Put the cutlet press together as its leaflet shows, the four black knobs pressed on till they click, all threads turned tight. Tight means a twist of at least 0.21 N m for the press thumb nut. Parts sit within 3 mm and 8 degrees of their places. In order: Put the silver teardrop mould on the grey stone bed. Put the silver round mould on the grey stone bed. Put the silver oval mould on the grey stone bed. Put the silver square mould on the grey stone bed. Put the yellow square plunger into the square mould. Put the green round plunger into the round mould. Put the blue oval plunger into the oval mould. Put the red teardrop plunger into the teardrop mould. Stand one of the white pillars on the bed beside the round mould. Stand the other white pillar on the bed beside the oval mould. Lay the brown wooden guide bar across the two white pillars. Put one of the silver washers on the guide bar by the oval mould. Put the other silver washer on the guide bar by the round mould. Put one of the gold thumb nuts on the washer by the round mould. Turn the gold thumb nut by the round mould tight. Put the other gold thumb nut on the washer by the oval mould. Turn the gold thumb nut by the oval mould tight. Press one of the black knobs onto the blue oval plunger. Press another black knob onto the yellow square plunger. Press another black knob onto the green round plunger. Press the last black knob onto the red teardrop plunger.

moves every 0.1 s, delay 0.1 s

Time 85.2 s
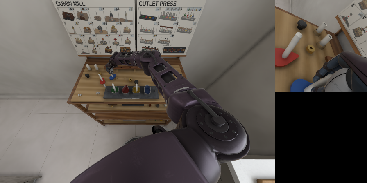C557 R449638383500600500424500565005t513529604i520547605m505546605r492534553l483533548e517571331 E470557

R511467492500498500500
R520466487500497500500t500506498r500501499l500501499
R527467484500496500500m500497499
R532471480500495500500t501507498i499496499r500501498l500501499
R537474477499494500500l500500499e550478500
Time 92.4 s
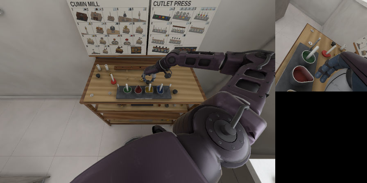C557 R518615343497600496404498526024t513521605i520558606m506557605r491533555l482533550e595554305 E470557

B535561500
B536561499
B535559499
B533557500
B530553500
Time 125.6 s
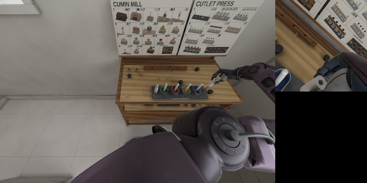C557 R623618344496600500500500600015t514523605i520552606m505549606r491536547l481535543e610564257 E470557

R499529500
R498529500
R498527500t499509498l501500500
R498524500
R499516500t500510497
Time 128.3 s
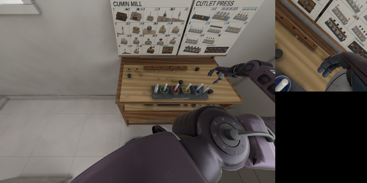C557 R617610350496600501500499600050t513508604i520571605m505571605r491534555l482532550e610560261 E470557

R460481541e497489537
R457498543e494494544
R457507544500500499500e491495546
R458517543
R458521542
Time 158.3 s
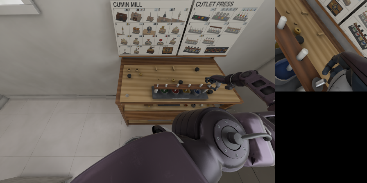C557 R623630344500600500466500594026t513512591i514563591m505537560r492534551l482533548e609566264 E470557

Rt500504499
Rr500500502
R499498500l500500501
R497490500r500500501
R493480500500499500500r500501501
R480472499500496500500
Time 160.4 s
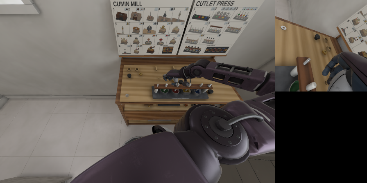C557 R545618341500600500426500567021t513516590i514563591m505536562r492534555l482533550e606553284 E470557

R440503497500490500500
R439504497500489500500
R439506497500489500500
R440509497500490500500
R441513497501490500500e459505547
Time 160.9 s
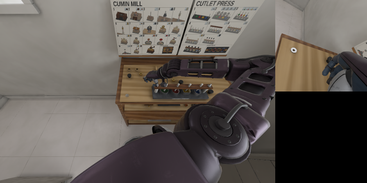C557 R516620340500600500415500553021t513516590i514563591m505536562r492534555l482533550e593556308 E470557

R442516496501490501500
R445522497501490501500
R449529496500491500500
R458538497500493500500
R467543498500494500500
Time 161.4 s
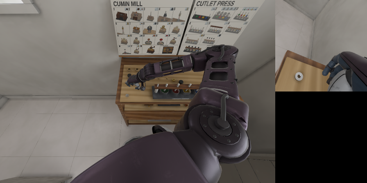C557 R491629338500600500408500539021t513516590i514563591m505536562r492534555l482533550e574560323 E470557

R480541498
R491534499
R498520499
R500509499
hold
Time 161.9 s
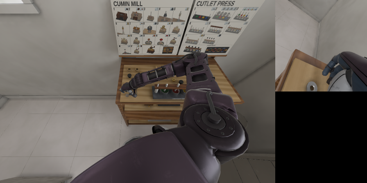C557 R482647338500600500406500534021t513516590i514563591m505536562r492534555l482533550e562571327 E470557

hold
hold
hold
R500505500
R500511500
R500516500500499501500
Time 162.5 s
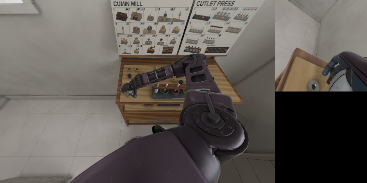C557 R482649338500600500406500534021t513516590i514563591m505536562r492534555l482533550e562572327 E470557

R500515500
R500510500
hold
hold
R500501499t501505501i501496501
hold
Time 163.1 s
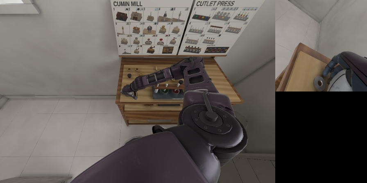C557 R482653339499600500406499534021t513516590i514562591m505536562r492534555l482533550e561575327 E470557

Rt501505500
Ri500495500
Ri500495500
Rt500502500i500495500
Rt500497500i501495500
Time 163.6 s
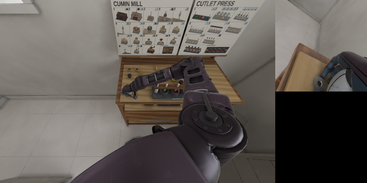C557 R482653339499600500406499534013t514521590i514557591m505536562r492534555l482533550e562575327 E470557

Ri501495500
hold
Rt500501500i500499500
Rt500505499i500498499m500500498r500500498l501500498
Rt500506499i500497499m500500497
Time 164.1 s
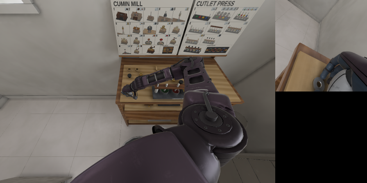C557 R482653339499600500406499534014t514519590i515553591m505536562r492534555l482533550e562575327 E470557

Rr500500498
Ri500496499m500500497r500500498l500500498
Rm500500497r500500498
Rr500500498l500500498
Rm500500497r500500498l500500498
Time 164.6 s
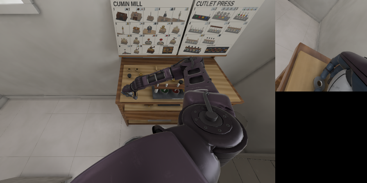C557 R482653339499600500406499534010t514522590i515554591m506537558r492534552l482533547e561575327 E470557

hold
R500495499r500500498l500501498
R502485499e504487502
R510474500
R521466502i501495498m500501499r500501499l500501499
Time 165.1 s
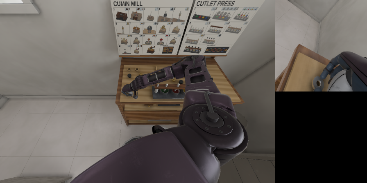C557 R484648338499600500406499534010t514523591i515554592m506537555r492534549l482534544e564570327 E470557

R533465502
R542467503
R548469503500500499500
R552469504
R554470504
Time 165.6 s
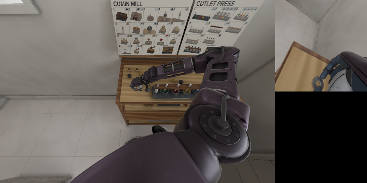C557 R501634340500600501406499534010t514523591i515554592m506538554r492535549l482535544e579560320 E470557

R554471504
R555473504
R554476504
R548486504
R536500503
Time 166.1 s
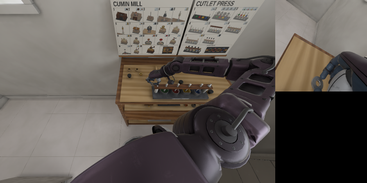C557 R530620343499600501406499534010t514523591i515553592m506538554r492535549l482535544e601556296 E470557

R521508502
Rt499501499i500497498
R501502501t499500499i500497499m500500501r499500501l500499501
Rm500499502
Rr500500502l501499502
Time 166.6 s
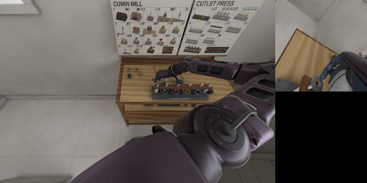C557 R536623343500600500406500534010t514522591i515553592m506538555r492535549l482534544e602556293 E470557

hold
R498500501
R497501503499500500500
hold
R498501501
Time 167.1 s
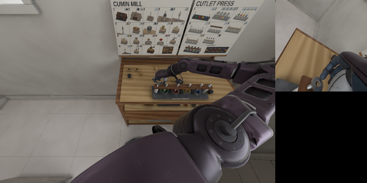C557 R535623344500600499406500534010t514522590i515553592m506537556r492535551l482534546e601556295 E470557

R499505500
R499511499
R499516499
R499518500t501502500i501497499m500500501
R499512500
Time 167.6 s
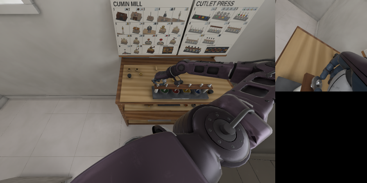C557 R535629344500600499406500534010t514522590i515553592m506537556r492535551l482534546e600556297 E470557

R499505499
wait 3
Rt500501499i500498499
Rt499500500i500499500
Rt500498500i500502500
Rt500495501i500505500
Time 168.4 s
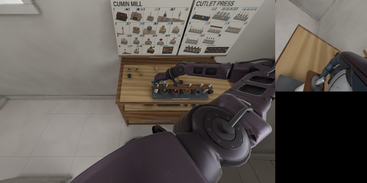C557 R535630344500600500406500534010t514522591i515553592m506537557r492535551l482534546e600556297 E470557

Rt499492501i499509500m500500501r500500501l500500501
Rt500496500m500500503r500500502
Rm500500504r500500502l500500502
Rt500501499m500500504l500500502
R498493500r500500502
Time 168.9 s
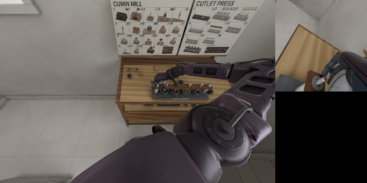C557 R535630344500600499406500534020t514517591i514562592m505536561r492535553l482533548e600556297 E470557

R499482500l500500501
R499467500l500500501
R499453499r500500501l500500501e508502483
R499444499
R499441499r500499501
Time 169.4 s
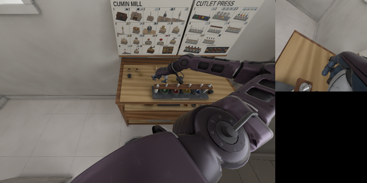C557 R535613345500600500406500534020t514517591i514562592m505536562r492535554l482533549e603556292 E470557

R499447499
R499457500l500499501
R499471500
R499486500500500500500
hold
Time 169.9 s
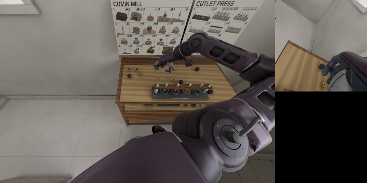C557 R535595345500600500406500534020t514517591i514562592m505536562r492534555l482533550e603556291 E470557

hold
hold
hold
R498500500
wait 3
R499500500
R498500503501502500500
R498500508502505500500
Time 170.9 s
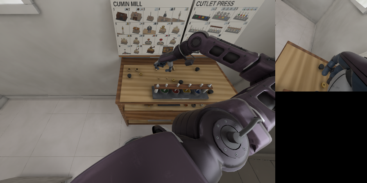C557 R535595345500600500406500535020t514517591i514562592m505536562r492534555l482532550e603556291 E470557

R497499514503509501500
R496499520504512501500
R495497527507515502500
R494495532509517504500
R492492536510518507500
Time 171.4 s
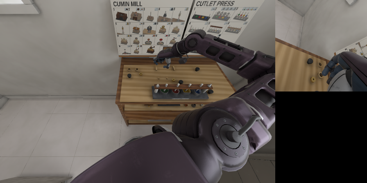C557 R534594356497600509416493553020t514517591i514562592m505536562r492534555l482532550e602555294 E470557

R488489538512518510500
R484486540513517513500
R479482539515515516500
R474479536515511520500
R468476530514507523500
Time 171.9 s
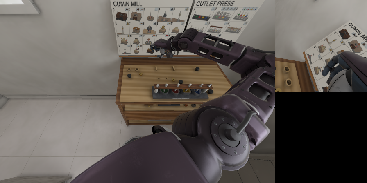C557 R525587376480593532437463568020t514517591i514562592m505536562r492534555l482532550e598553301 E470557

R462476522512501526500
R456474512511494527500
R456467502513487524500
R459460493515482519500
R463459484516478514500
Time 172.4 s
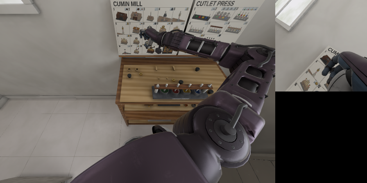C557 R505571382442569543452428550020t514517591i514562592m505536562r492534555l482532550e592554309 E470557

R466466476514475510500e491506509
R469476470511473505500
R474490467506472498500
R479502467503473492500
R485514470500477487500
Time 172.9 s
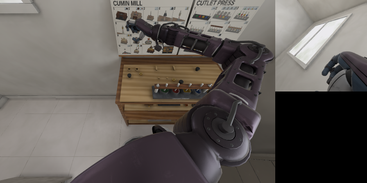C557 R491561369424560525443420518020t514517591i514562592m505536562r492534555l482532550e589553312 E470557

R492523475498481482500
R499529482497486478500
R505532489495490475500
R510533496495496475500e495504506
R514533502495501474500
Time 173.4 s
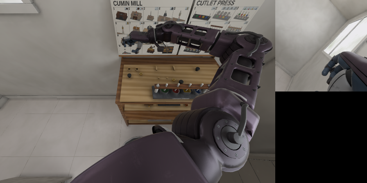C557 R491576359447585503415447503020t514517591i514562592m505536562r492534555l482532550e584548317 E470557

R518532507495506475500
R519526510496508476500
R520523512496511478500
R519519512497512481500
R518515512498512484500e499512503
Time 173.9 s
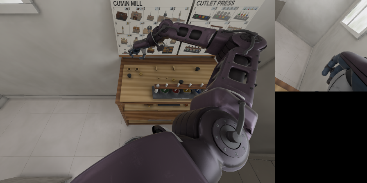C557 R502590364483598500403483519020t514517591i514562592m505536562r492534555l482532550e582547318 E470557

R516511511499511487500
R514509509499510489500
R510505506500508492500
R505503503500505495500
hold
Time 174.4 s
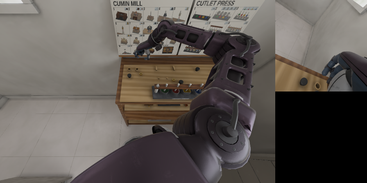C557 R508594368499600500406499534020t514517591i514562592m505536562r492534555l482532550e581550319 E470557

R500500500
R500500499501500499500
hold
hold
R499499499
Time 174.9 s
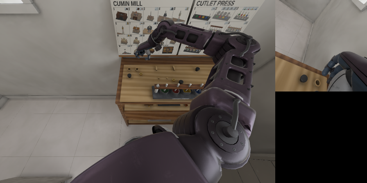C557 R509595369500600500406500534020t514517591i514562592m505536562r492534555l482532550e581550319 E470557

hold
hold
hold
hold
R499499498
hold
R500499498
hold
hold
R499499499
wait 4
Re501506500
hold
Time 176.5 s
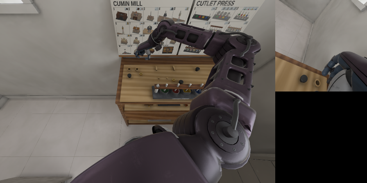C557 R509594368500600500406500534020t514517591i514562592m505536562r492534555l482532550e581550319 E470557

hold
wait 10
Ri500500501m500500501
Rt500497505i500505507m499500507
Rt500488512i501514513m499505524
Rt502478513i503522512m499527539
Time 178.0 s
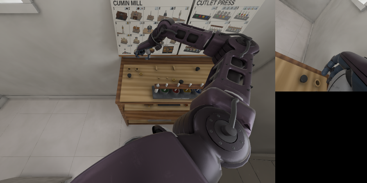C557 R509594368500600500406500534023t514515593i514565596m505536566r492534555l482532550e581551319 E470557

Rt501476508i504521505m501546535
Rt499484502i502511500m502544520
Rt498492499i503504499m500529504
Rm500515500
hold
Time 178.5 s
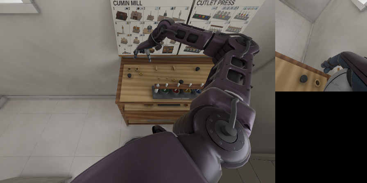C557 R509594368500600500406500534081t513490603i518589604m506584605r492534555l482532550e581551319 E470557

R500501501t499510501i501490501m500489500
R499505506t500511501i500488501m500489500
R499515512t500515501i500487501m500489500
R499530518t500503501i500501500m500501500
R499543522t500508500i500498500m500497499r500500499l501501498
